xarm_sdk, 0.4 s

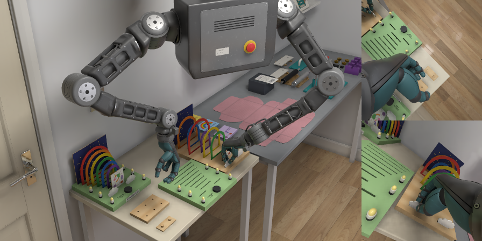R 82 -76 49, 12 8 -99, 85 51 15, 2, tips 15 37 125, 24 56 125, 6 54 126, -10 40 66. L -102 284 188, -41 63 -66, -13 68 72, 40, tips 15 -19 124, 24 -74 125, 6 -74 125, -10 -40 66. Base. Camera -1454 685 1244, 82 -29 -50, -35 -94 -3
right.set_servo_cartesian([81.9, -76.2, 49.0, 171.6, -0.2, 121.3])
right.set_gripper_position(21)
right.move_thumb(15.4, 37.3, 124.6)
right.move_index(23.8, 55.6, 125.2)
right.move_middle(6.2, 53.7, 125.7)
right.move_ring(-10.0, 40.3, 66.3)
left.set_servo_cartesian([-102.4, 284.3, 188.4, 132.7, -11.5, -157.3])
left.set_gripper_position(353)
left.move_thumb(15.4, -19.2, 124.1)
left.move_index(23.8, -73.8, 124.9)
left.move_middle(5.9, -74.3, 125.1)
left.move_ring(-10.1, -40.3, 66.1)
base.move(0.0, 0.0, 0.0)

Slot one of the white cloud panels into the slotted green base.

right.set_servo_cartesian([81.0, -76.5, 58.2, 171.6, -0.2, 121.3])
right.set_gripper_position(0)
right.move_thumb(16.3, 49.4, 120.9)
right.move_index(23.0, 50.4, 123.5)
right.move_middle(6.3, 47.1, 123.2)
right.move_ring(-9.9, 40.2, 64.3)
left.set_servo_cartesian([-102.0, 284.3, 188.2, 132.7, -11.5, -157.3])
left.move_thumb(15.3, -18.8, 124.0)
left.move_index(24.3, -74.3, 124.9)
left.move_middle(5.9, -74.9, 125.2)
left.move_ring(-10.1, -40.3, 66.2)
base.move(0.0, 0.1, 0.0)
